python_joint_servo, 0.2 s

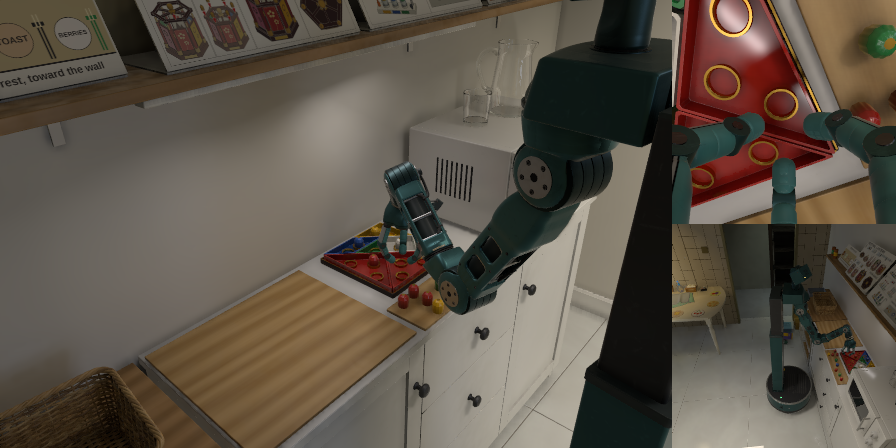R joints 8 23 109 -25 -98 -151, 511 -104 877, 1 0 -100, -67 74 -1, 34, tips 0 -25 153, 22 13 153, -23 13 153. Torso joints 626. Base. Camera -306 685 1568, 71 -52 -47, -60 -80 -4
arm.servo_j([0.134, 0.401, 1.895, -0.431, -1.702, -2.628])
arm.gripper.move(0.034)
arm.move_thumb(0.000, -0.025, 0.153)
arm.move_index(0.022, 0.013, 0.153)
arm.move_middle(-0.023, 0.013, 0.153)
torso.move(0.626)
base.move(0.000, 0.000, 0.000)

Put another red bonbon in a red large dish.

arm.servo_j([0.045, 0.276, 2.092, -0.449, -1.781, -2.651])
